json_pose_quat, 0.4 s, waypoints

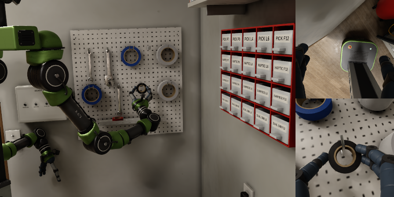R 738 -155 1405, 69 41 60, 61 -77 -17, 53, tips 0 -38 145, 12 28 147, -12 36 147. L 358 221 944, 5 0 -100, 0 -100 0, 126, tips 0 75 145, 12 -74 147, -12 -74 147. Camera -675 -1271 1678, 78 60 -18, 60 -80 -4
{"right": {"position": [0.738, -0.155, 1.405], "rotation": [0.329, -0.442, -0.073, -0.831], "gripper": 0.053, "thumb": [0.000, -0.038, 0.145], "index": [0.012, 0.028, 0.147], "middle": [-0.012, 0.036, 0.147]}, "left": {"position": [0.358, 0.221, 0.944], "rotation": [0.000, -1.000, 0.000, -0.027], "gripper": 0.126, "thumb": [0.000, 0.075, 0.145], "index": [0.012, -0.074, 0.147], "middle": [-0.012, -0.074, 0.147]}}

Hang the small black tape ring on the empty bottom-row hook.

{"right": {"gripper": 0.078, "thumb": [0.000, -0.049, 0.145], "index": [0.012, 0.048, 0.147], "middle": [-0.012, 0.048, 0.147]}}
